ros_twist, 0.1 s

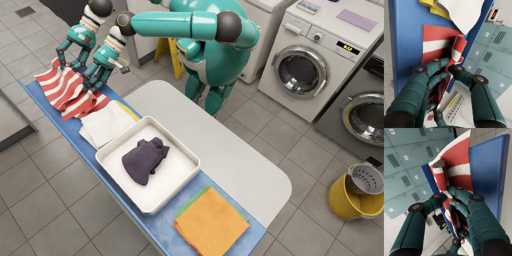R 678 -71 1230, 81 1 -59, -57 24 -78, 0, tips 0 -8 145, 12 3 146, -12 4 147. L 679 65 1230, 81 0 -59, 57 25 79, 0, tips 0 7 144, 12 -4 147, -12 -1 145. Base. Camera 841 660 1809, -41 -37 -83, -69 72 2

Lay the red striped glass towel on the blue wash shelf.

right_twist: {linear: {x: -0.018, y: -0.001, z: 0.000}, angular: {x: 0.00, y: 0.00, z: 0.00}}
right_gripper: {position: 0.000}
right_thumb: {thumb_x: 0.000, thumb_y: 0.000, thumb_z: 0.000}
right_index: {index_x: 0.000, index_y: 0.000, index_z: 0.000}
right_middle: {middle_x: 0.000, middle_y: 0.000, middle_z: 0.000}
left_twist: {linear: {x: -0.018, y: -0.001, z: 0.000}, angular: {x: 0.00, y: 0.00, z: 0.00}}
left_gripper: {position: 0.000}
left_thumb: {thumb_x: 0.000, thumb_y: 0.000, thumb_z: 0.000}
left_index: {index_x: 0.000, index_y: 0.000, index_z: 0.000}
left_middle: {middle_x: 0.000, middle_y: 0.000, middle_z: 0.000}
cmd_vel: {linear: {x: 0.000, y: 0.000}, angular: {z: 0.00}}
